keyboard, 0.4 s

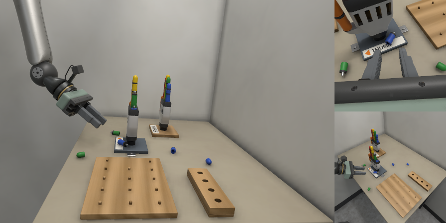R -188 207 742, 81 57 -14, -17 1 -99, 30. Base. Camera 281, 2 20 98, 100 -10 0

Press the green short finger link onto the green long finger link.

> a12 f14 w96 k1 l3
